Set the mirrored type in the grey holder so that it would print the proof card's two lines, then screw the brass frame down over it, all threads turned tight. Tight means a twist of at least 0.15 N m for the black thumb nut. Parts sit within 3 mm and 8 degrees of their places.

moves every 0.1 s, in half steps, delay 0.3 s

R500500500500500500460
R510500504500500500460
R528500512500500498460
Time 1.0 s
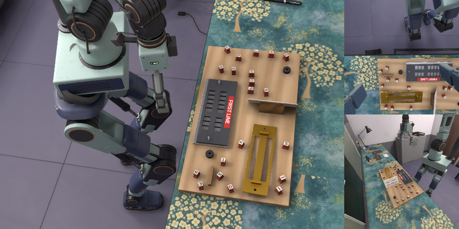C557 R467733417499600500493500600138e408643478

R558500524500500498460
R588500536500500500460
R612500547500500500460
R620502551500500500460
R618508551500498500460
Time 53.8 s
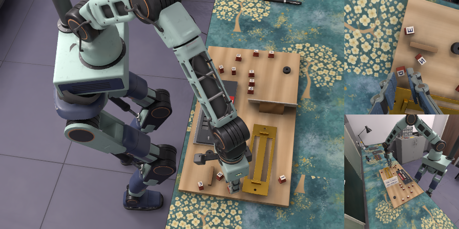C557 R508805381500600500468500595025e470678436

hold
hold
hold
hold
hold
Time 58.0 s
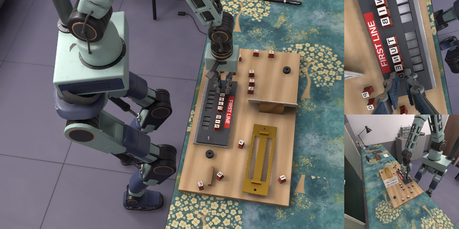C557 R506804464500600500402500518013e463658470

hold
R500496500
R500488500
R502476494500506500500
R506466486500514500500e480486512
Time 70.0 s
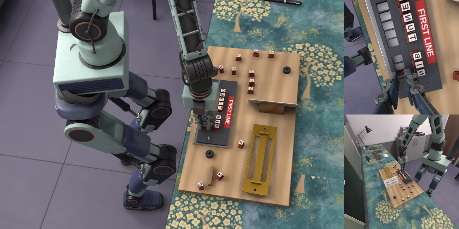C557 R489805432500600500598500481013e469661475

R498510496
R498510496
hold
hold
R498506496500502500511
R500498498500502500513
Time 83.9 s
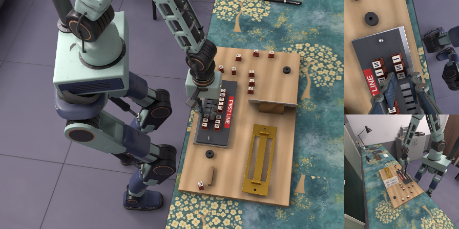C557 R492805442500600500402500519025e456656458

R520474540
R536482572500502500500
R548490598500504500500
R555496614
R557500616502502500500
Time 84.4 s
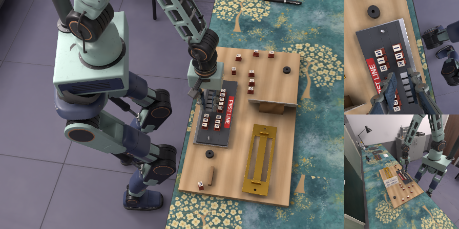C557 R494799448500600500402500519025e453653462

R557500618502504500500
R557502620e532516562
R557506620502502498500
R552512606502502498500
R542518586
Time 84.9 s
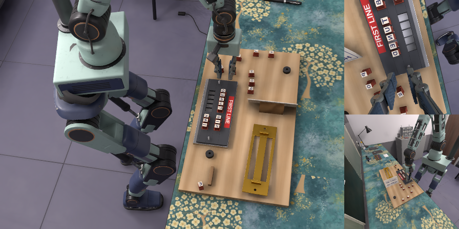C557 R509798478499600499402500522025e460655477

R528520560502502500500
R514516528
R506508508
hold
hold
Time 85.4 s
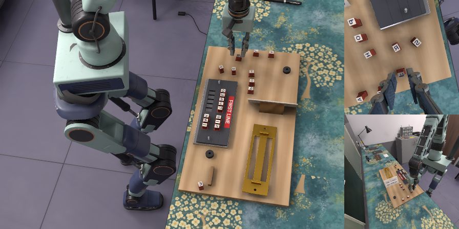C557 R520802501499600500403499524025e469661490

hold
R498508498
R498516496
R498522498
R500522498
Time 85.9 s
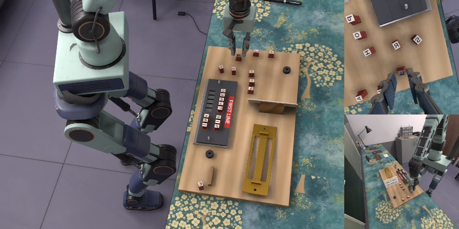C557 R521803501500600500403500524025e470662491

R500514500
R500504500500500500485
hold
hold
hold
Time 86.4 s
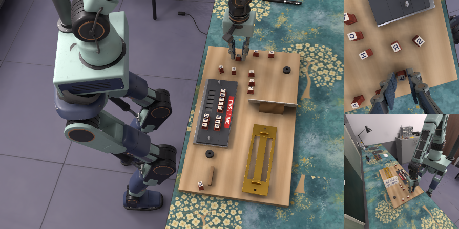C557 R520808501500600500403500524025e473665491

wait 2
R500498500
R500492500
R500482500
R500470500500502500500
R498464496500506500500
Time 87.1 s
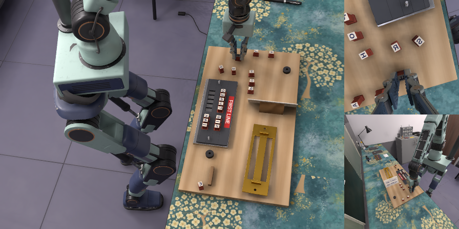C557 R520808501500600500403500524013e473664491

R492464486500522500500
R486470474500544500500
R478482458500572500500
R470494446500594502500
R468500438500604502500
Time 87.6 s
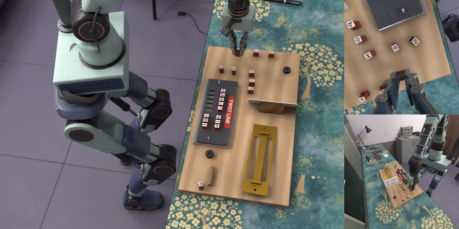C557 R520800500500600500405500531013e467660490

R468500436500608502500
R466500436500608500500
R464500436500610500500e486492508
R464500436500610502500
R466500436498608502500
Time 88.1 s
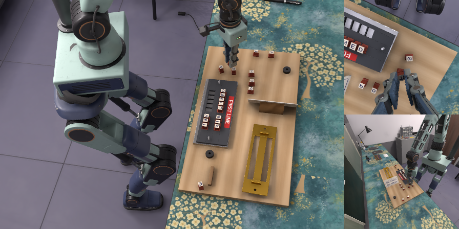C557 R512798485500600500461500592013e461656489

R466500434498608502500
R466500436500608500500
R466500436500608500500
R468500436500606500500
R468502440500602502500
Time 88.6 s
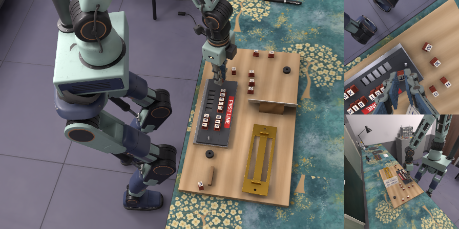C557 R503797468500600500559500581013e459655490

R472506448500590502500
R480512464498562502500
R488516478498534500500
R496514490500516500500
R500510498
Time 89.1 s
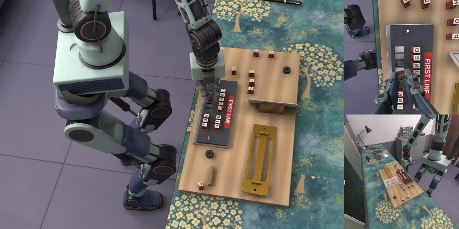C557 R494798452500600501600500498013e461656488

hold
R500502502
hold
hold
R500504500
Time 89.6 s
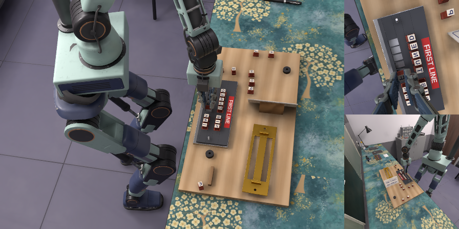C557 R493801449500600500598500481013e464658487

R500510498
R500512498
R500512498
R500512500
R500512500
R500508500
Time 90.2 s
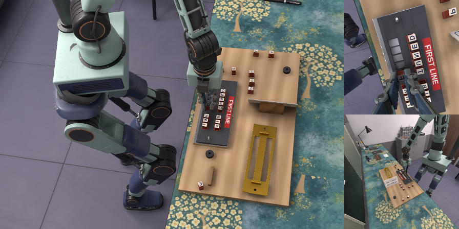C557 R493803449500600500598500481013e465658487

hold
hold
R500500500500500500511
hold
hold
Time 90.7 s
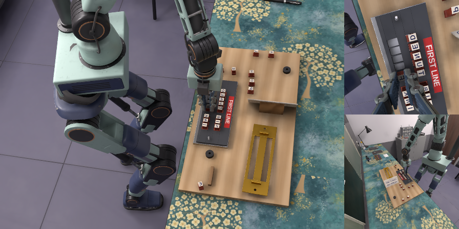C557 R493805449500600500598500481013e467660486

hold
R500492502500498500500e494498510
R502478502500496500500e484490516
R508460514500482500500
R520444532500458500500
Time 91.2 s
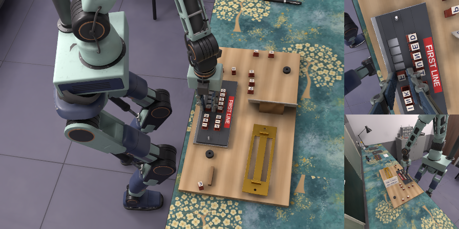C557 R493805449500600500598500481025e467660486

R532444554500430500500
R544456572498406500500
R550476580498396500500
R554490586500390500500
R552506584500390500500
